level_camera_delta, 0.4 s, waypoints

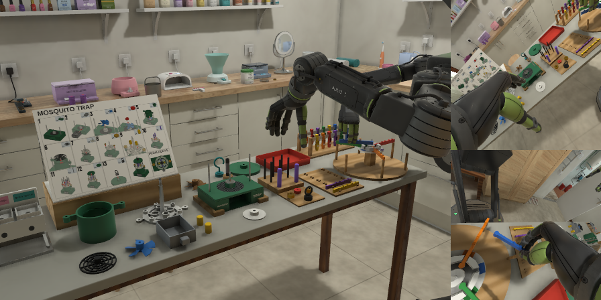R 481 507 1538, 0 100 0, -19 0 -98, 1, tips 16 39 124, 24 56 126, 6 56 125, -10 43 56, -22 42 51. L 169 335 1048, 1 100 0, 36 0 -93, 96, tips 15 12 123, 21 -106 124, 4 -106 125, -13 -107 122, -28 -104 102. Base. Camera 646, -1 33 94, 100 2 0

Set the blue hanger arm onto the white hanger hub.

R521512524500423500499t501512496i499494498m500494498r500500500l501500500 L500501500500500500500 B500500500
